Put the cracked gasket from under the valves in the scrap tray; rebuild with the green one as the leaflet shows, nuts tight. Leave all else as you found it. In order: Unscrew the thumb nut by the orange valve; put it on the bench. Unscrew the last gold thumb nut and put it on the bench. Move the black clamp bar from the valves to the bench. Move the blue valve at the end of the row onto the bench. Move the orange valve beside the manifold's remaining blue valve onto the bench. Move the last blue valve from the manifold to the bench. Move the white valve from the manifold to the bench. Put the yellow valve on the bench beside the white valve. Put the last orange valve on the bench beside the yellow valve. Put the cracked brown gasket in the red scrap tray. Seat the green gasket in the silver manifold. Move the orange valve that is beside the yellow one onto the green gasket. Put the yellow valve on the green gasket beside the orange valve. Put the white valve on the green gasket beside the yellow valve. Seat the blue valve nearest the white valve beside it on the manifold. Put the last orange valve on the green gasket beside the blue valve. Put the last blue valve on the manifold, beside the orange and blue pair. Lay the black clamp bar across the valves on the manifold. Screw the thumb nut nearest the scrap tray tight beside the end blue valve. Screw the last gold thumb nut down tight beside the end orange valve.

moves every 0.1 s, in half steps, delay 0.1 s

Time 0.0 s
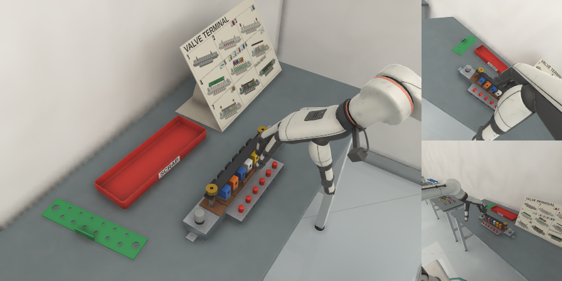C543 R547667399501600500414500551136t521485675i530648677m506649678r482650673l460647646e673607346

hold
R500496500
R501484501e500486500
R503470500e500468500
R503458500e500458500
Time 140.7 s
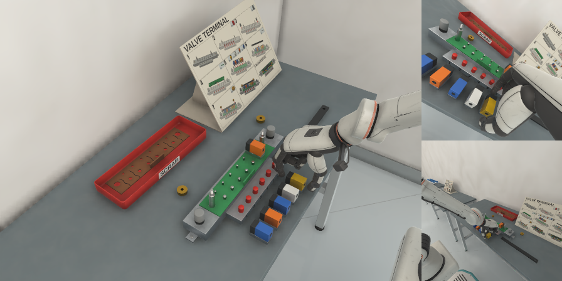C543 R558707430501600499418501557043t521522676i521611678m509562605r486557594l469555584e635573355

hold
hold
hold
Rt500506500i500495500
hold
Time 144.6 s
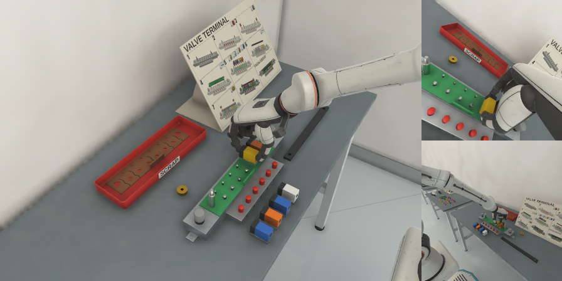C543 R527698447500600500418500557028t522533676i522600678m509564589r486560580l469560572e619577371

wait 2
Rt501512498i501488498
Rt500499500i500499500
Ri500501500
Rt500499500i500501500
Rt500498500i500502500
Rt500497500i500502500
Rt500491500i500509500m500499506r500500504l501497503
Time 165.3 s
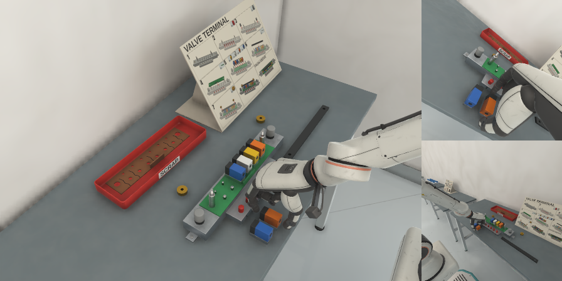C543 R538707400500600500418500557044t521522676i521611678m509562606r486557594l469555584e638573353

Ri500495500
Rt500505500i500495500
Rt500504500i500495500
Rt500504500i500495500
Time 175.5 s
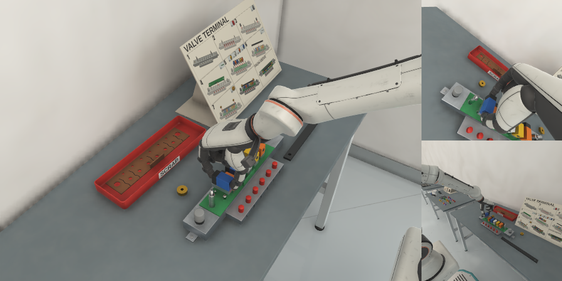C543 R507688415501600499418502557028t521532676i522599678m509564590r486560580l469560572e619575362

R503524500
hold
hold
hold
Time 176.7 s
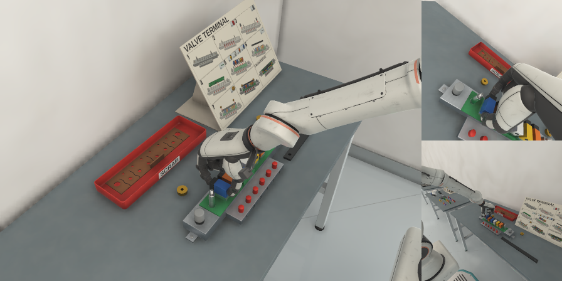C543 R506697416500600500417500556028t521532676i522599678m509564589r485561580l469560572e615576364

R503508500
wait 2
Rt500512498i501488498
Rt500499500i500499500
Ri500501500
Rt500498500i500501500
Rt500498500i500502500
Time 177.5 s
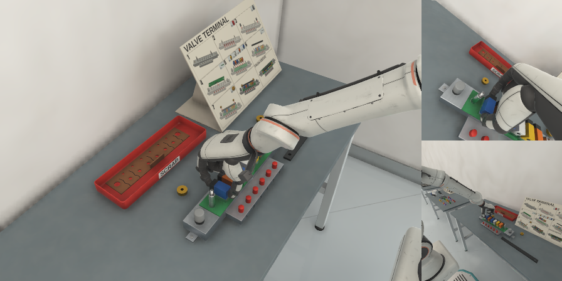C543 R506698416500600500417500556031t521531677i521601678m509564589r485561580l469560572e614577365

Rt500498500i500502500
Rt500492500i500509500m500499506r500500504l501497503
Rm500499508r500499506l500498504
Rm500499508r501495507l501497508
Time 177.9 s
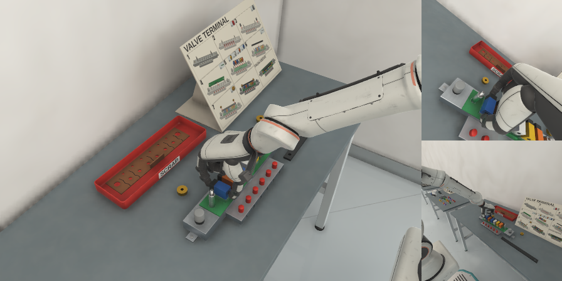C543 R506698416500600500417500556036t521528677i521605678m509564590r485561580l469559573e614577365

Rm499500508r500497508l501499504
Rm499499507r500501505l502497505
Rm500499506r500501505l501499504
R501488499r500500503
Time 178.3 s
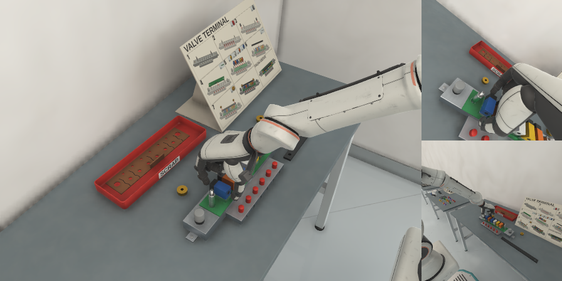C543 R506698416500600500417500556044t521522677i521611678m509562602r486557590l470556580e614577365

R501472499m500500502
R501460499r500499501l500501502
R501456501
R501466501r500500501l500500501
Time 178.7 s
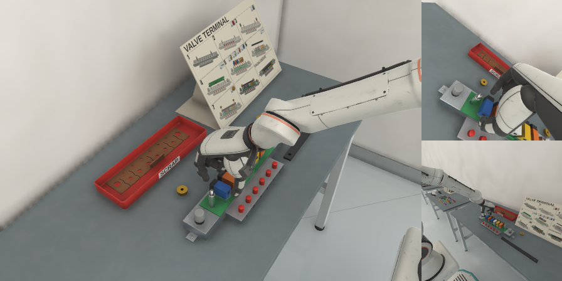C543 R506694416500600500417500556043t521522677i521611678m509562605r486557593l470555584e616576363

hold
R501496499500498500500
hold
hold
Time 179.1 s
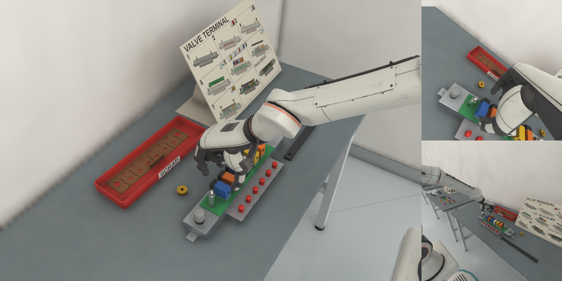C543 R506689416500600500417500556044t521522677i521611678m509562605r486557594l470555585e618575363

R503500500
hold
hold
R503498500
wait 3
Rt500496501i500506501
Rt500485502i500518501
Rt500472501i500529500
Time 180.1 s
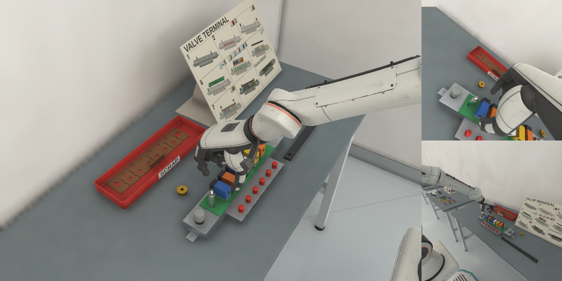C543 R506689416500600500417500556045t521521677i521612679m509562605r486557594l470555585e618575362

Rt500470498i500525498
Rt500478496i500518496
hold
hold
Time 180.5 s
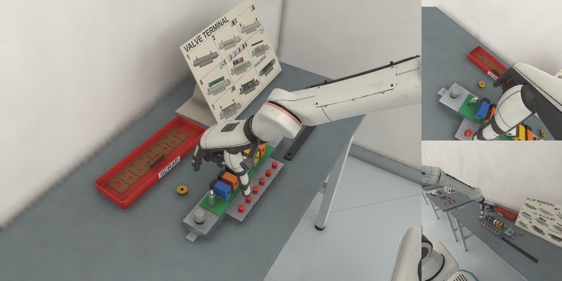C543 R506689416500600500417500556093t521489676i521643678m509562605r486557594l470555585e618575362

Rt500499500
hold
hold
hold
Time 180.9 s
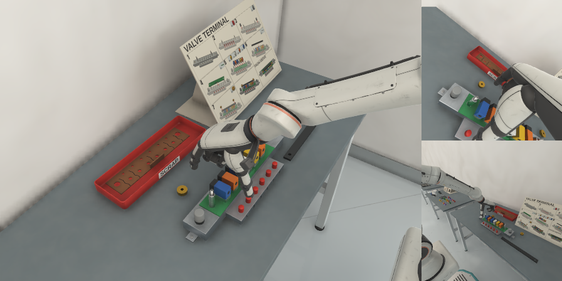C543 R506689416500600500417500556100t521484675i521648676m509562605r486557594l470555585e618575362

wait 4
Rt500507501i500489502
Rt500513501i500484502
Rt500515501i500482502
Rt500512500i500486500
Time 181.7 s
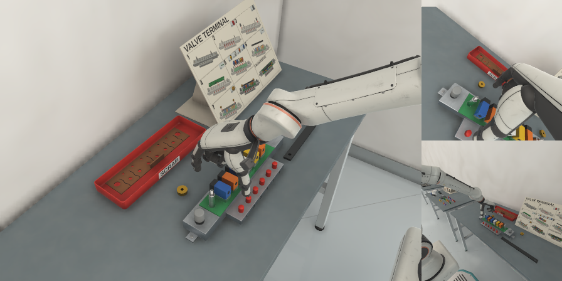C543 R506689416500600500417500556083t521495677i521635678m509562605r486557594l470555585e618575362

Rt500512500i500488500
Rt500513500i500488500
Rt500513500i500487496
Rt500511500i500488491
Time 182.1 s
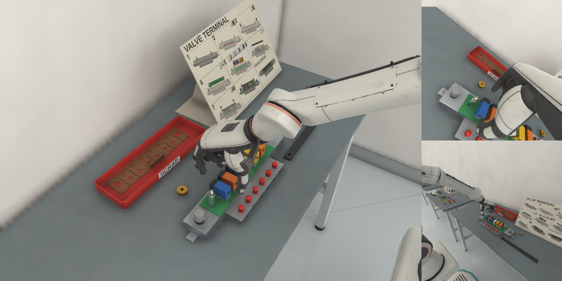C543 R506689416500600500417500556058t521510677i521618678m509562605r486557594l470555585e618575362

Rt500509497i501488483
Rt500509491i502489483
Rt501510483i502490488
Rt501507486i501497495
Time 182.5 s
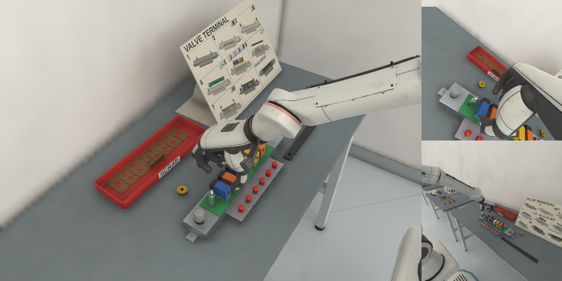C543 R506689416500600500417500556036t522524671i523601659m509562605r486557594l470555585e618575362

Rt500505490i500497499
Rt501505493i501497500
Ri500497500
Rt501503497i500498500
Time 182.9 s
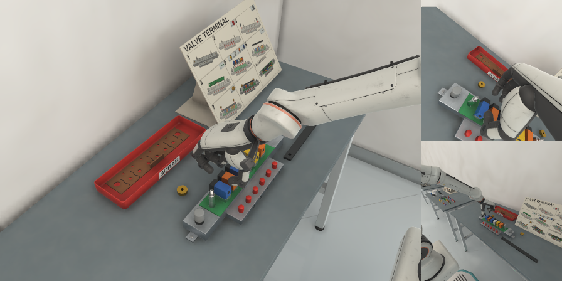C543 R506689416500600500417500556026t523532656i524596656m509562605r486557594l470555585e618575363

Rt501503499
Rt500503500
R506500503t500503500i500498500
R521500514t500507499i501494498m500500497r500500497l501501498
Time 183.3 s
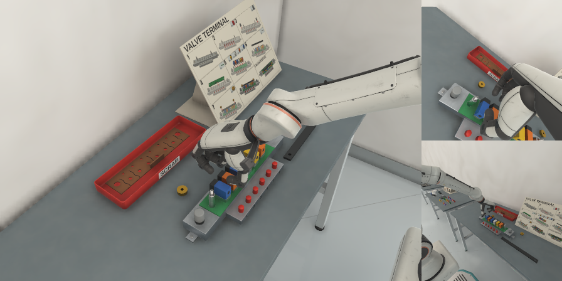C543 R506689416500600500417500556022t524536654i524595656m509562605r486557594l470555585e618575362

R537498528t500502499i500498499m501500500r499500500l501500500
R556496546t501501500i500501500m500500501r500500501
R573498558500502500500t500498501
R581498564t500499501
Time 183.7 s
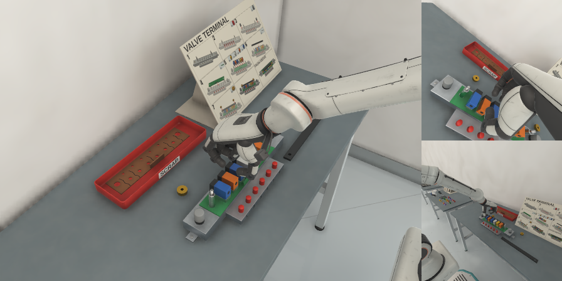C543 R515689424500600500417500556018t524539654i524594656m509562605r486557594l470555584e622575362

R582498566
R582500566
R582500566
R584500564
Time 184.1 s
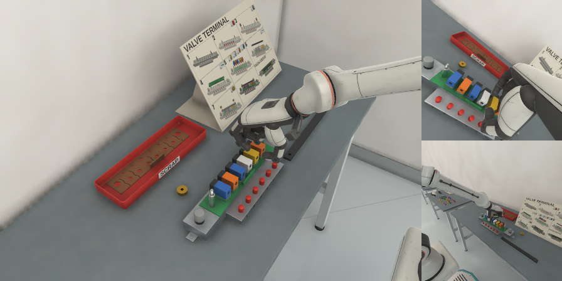C543 R533689438499600500417499556019t524538655i524594656m509562605r486557594l470555585e628574361

R582500566
R582500566
R581500567
R577500568
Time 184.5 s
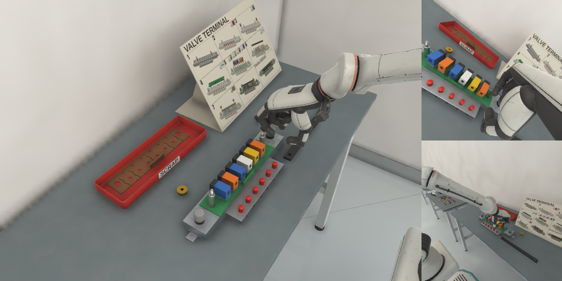C543 R550689452499600500417499556019t524538655i524594656m509562605r486557594l470555585e630574362

R573500574
R568500576
R563502580
R558512583
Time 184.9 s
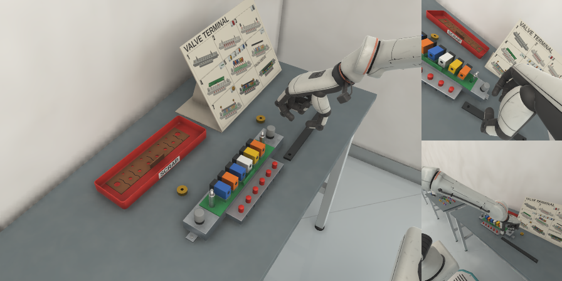C543 R566689468499600500417499556019t524538655i524594656m509562605r486557594l470555585e630575369

R549528577501502499500
R537554558
R524574538
R511570517
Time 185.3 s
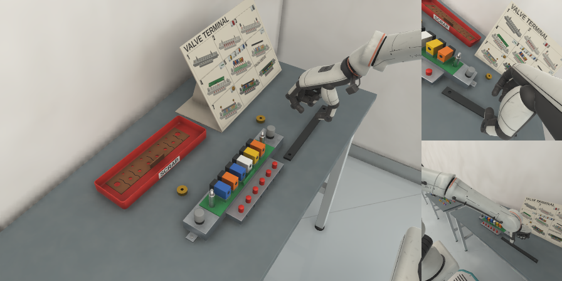C543 R575698483499600499417500556019t524538655i524594656m509562605r486557594l470555585e628578383

R504548504
R500524497
hold
hold
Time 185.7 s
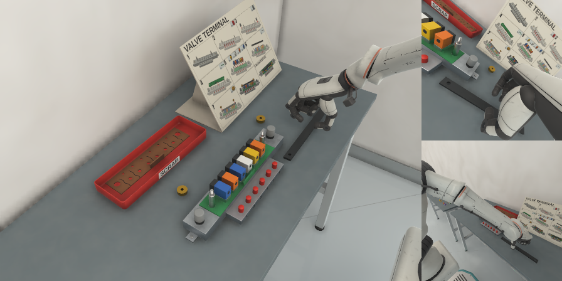C543 R576707485500600500418500557019t524538655i524595656m509562605r486557594l470555585e627581390

hold
hold
hold
R499498496
R499496496
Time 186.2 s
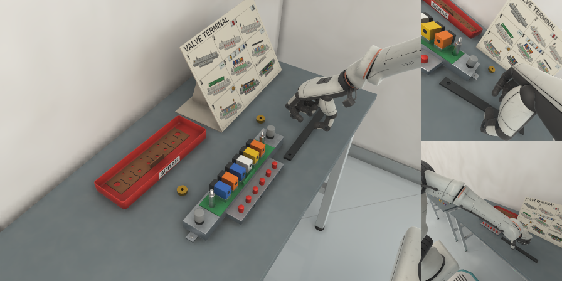C543 R576707485500600500418500557019t524538655i524594656m509562605r486557594l470555585e627581390

hold
hold
R499500499
R500510500
R500524500501500501500
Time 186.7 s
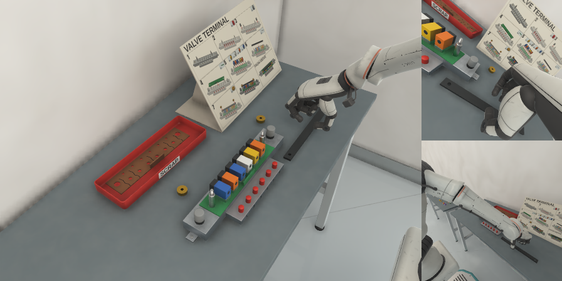C543 R576707485500600500418500557019t524538655i524594656m509562605r486557594l470555585e627581390

R501536501501500504500
R503540500503502503500
R501532499
R499522499501500501500
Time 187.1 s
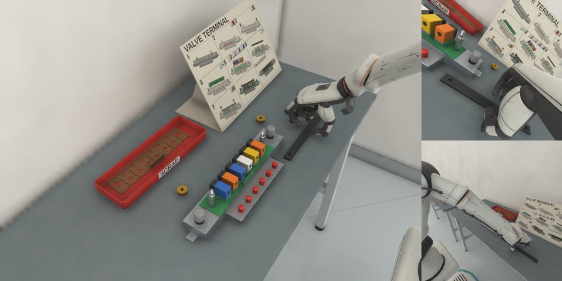C543 R576714485498600501418498557019t524538655i524594656m509562605r486557594l470555585e626583394

R500510500
hold
hold
R500500497t500503500i500498500
Rt500506500i500496500
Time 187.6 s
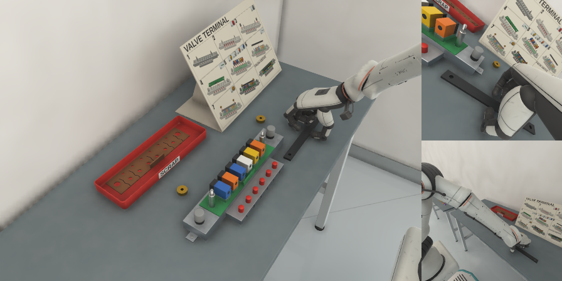C543 R576717485498600501418497557019t524538654i524594656m509562605r486557594l470555585e626584396

Ri500496500
Ri500496500
Rt500496500i500496500
Ri500496500
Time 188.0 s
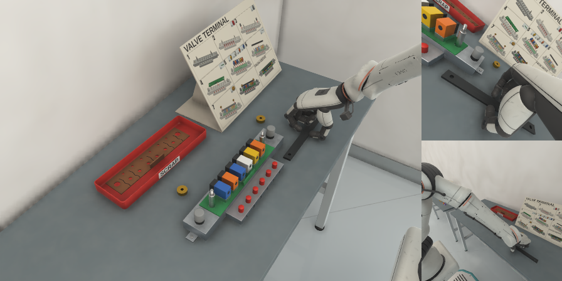C543 R576717485498600502418497557012t524544654i525591656m509561605r486557594l470555585e626584395

Ri500495500
hold
Ri500496500
Ri500495500
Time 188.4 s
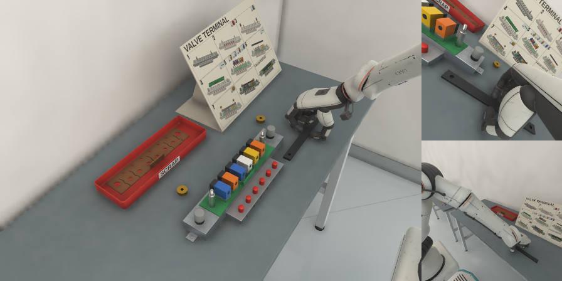C543 R576717485497600502418497557013t524539654i525586656m509561605r486557594l470555585e626584395

Rt501506499i501498499r500500499
Rt501511498i501494497m500500496r500500496l500501497
Rt502516495i502490494l501500496
Rt501514495i502488494m500500495r500500496l501501496
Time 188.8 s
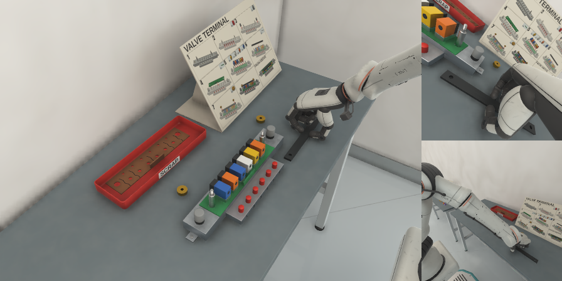C543 R576717485498600501418497557008t524544654i526584655m509562603r486557592l470556583e626584395

Rt501514495i502487494m500500495r500500496l501501496
R500490500t501514495r500500496
R500478500m500500496r500501496l500501497
R500450500m500500496r500501496l500501497
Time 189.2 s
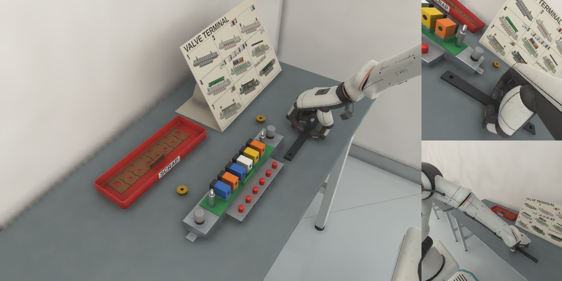C543 R576716485498600501418497557007t524544655i525584656m509562597r486557587l470557578e626584395

R500424497
R495402491m500500496r499501496l500501497
R484396485t502514494m500501496l500501497
R462410467
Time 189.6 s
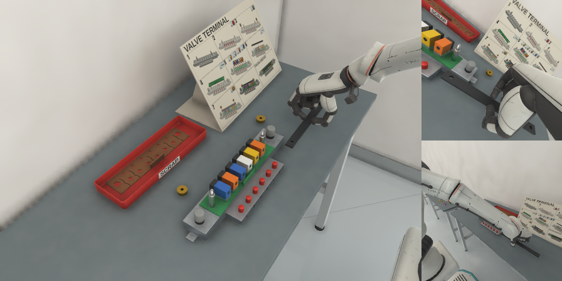C543 R575700484497600502418497557007t524544655i525584656m509562593r486558582l469558575e628580387

R440436447m500502497r500502498l500501498
R423466432
R417484427
R415496426r499502499
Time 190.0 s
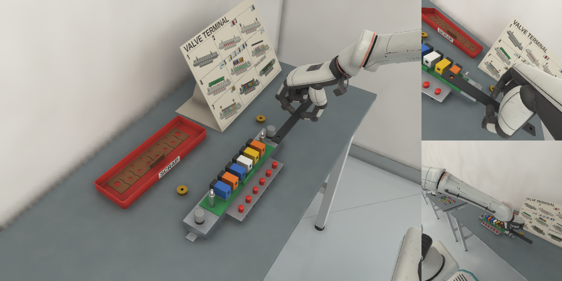C543 R561688472498600502418497557008t525544655i525584656m509564589r486560580l469560572e628576374

R415496426499500501500
R418498426
R417498424
R415498426
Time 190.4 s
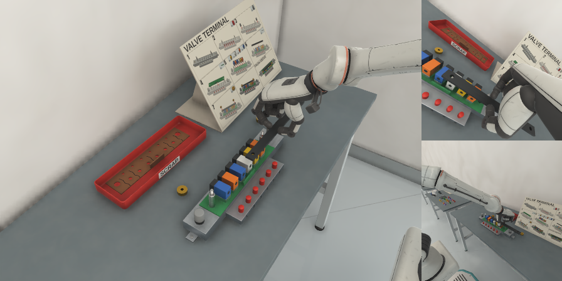C543 R543688456498600501418498558008t525544655i525584656m509564589r485561579l469560572e627575368

R415496426
R418496426
R421496429
R439502445
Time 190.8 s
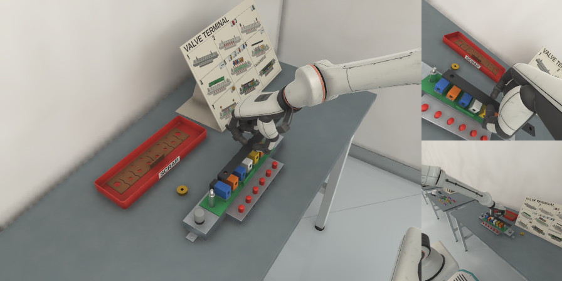C543 R524688440499600502418498557008t525544655i525584656m509564589r485561579l469560572e624575365

R460508463
R482506481
hold
Rt500515493
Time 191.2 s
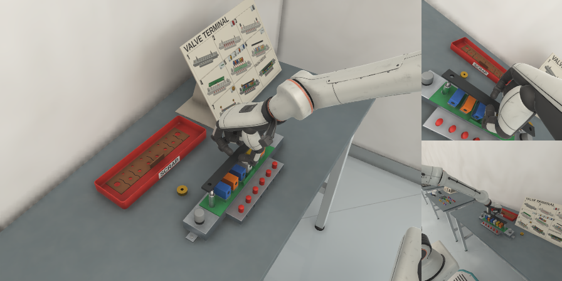C543 R517690434498600502418498557008t525544655i525584656m509564589r485561579l469560572e621575365

hold
hold
hold
hold
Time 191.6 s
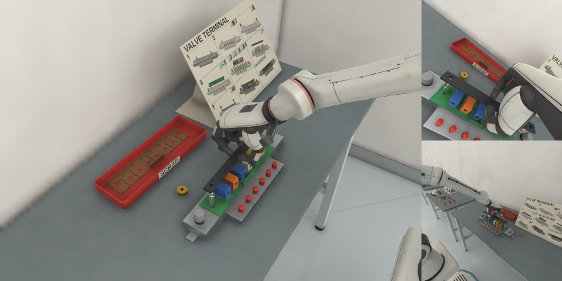C543 R517690434498600501418498557008t524545655i525584656m509564589r485561579l469560572e621575365

R504498502
hold
hold
hold
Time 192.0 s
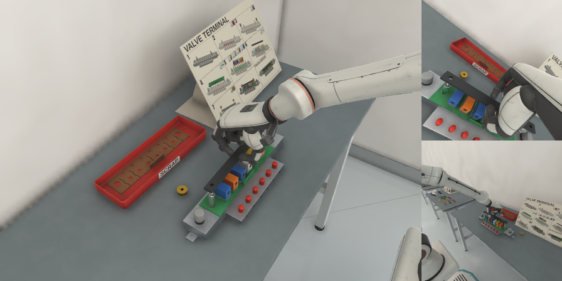C543 R517690434498600501418498557008t524545655i525584656m509564589r485561579l469560572e621575365

R501506499500502500500
R503512497499504501500
hold
hold
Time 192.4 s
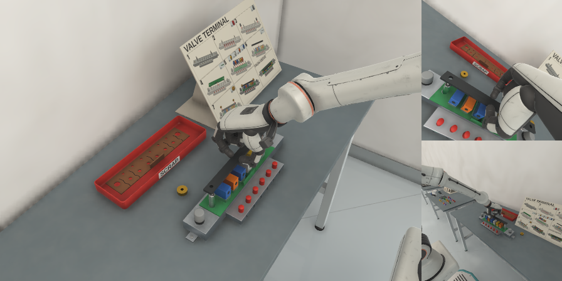C543 R517692434497600501419498559008t524545655i525584656m509564589r485561579l469560572e620575365

R503498500
hold
hold
R501502499
R503508500
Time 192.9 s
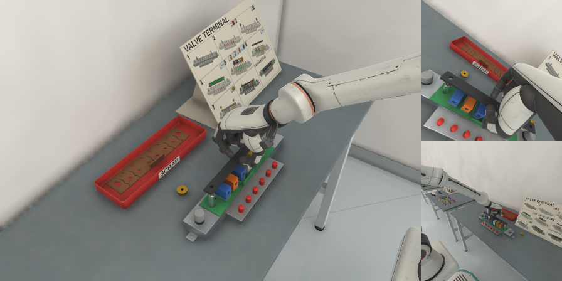C543 R517692434497600501419497559008t524545655i525584656m509564589r485561579l469560572e620575365

R503510500501498499500
R503508500
R501504499
hold
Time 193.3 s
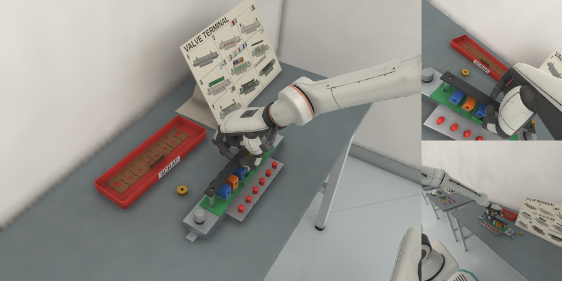C543 R517694434498600501419498558008t524545655i525584656m509564589r485561579l469560572e619576366

hold
R503502500
R503508500
R501510499499502501500
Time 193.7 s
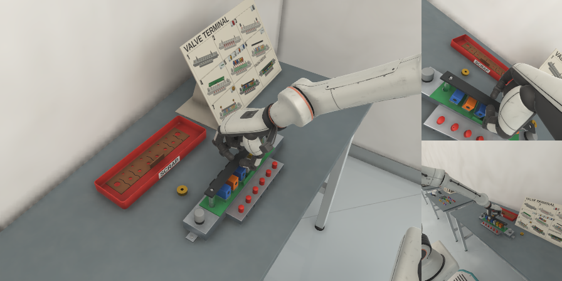C543 R517695434498600501419498558008t524545655i525584656m509564589r485561579l469560572e619576366

R501508499
hold
R503500500
hold
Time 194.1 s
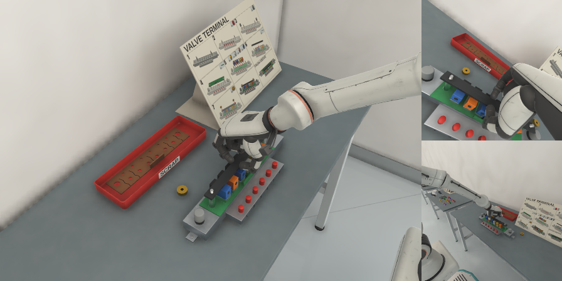C543 R517697434497600500419498559008t524545655i525584656m509564589r485561579l469560572e618576367

hold
Rt501511495i502490495
R501498499t501504499i501496499
Rt500499500i500501500
Rt500498500
Rt500497500i500502500
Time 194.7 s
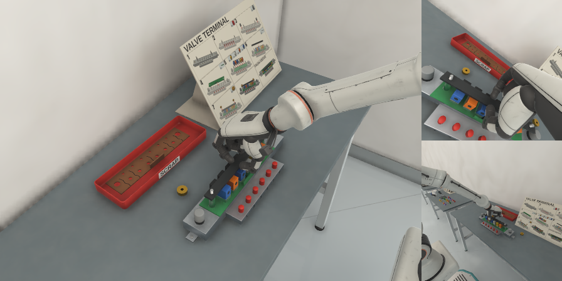C543 R517697434497600501419498559008t524545655i526584657m509564589r485561579l469560572e618576367

Rt500497500i500503500
Rt500495500i499508500m500499503r500499502l500499502
Rt500494500i499509500m500499508r500500505
Rt500497500i499507500m500497511r500497508l501497507
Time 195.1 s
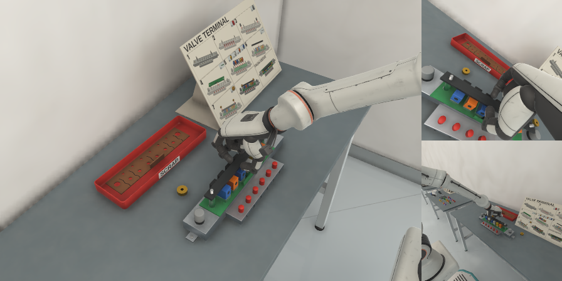C543 R517697434497600501419498559014t524541655i525589657m509564589r485561580l469559572e618576367

Rm500498510r500499504l502496506
Rm500500508r501496506l501498507
Rr500498507l501499506
R501496501m500501503l500501504
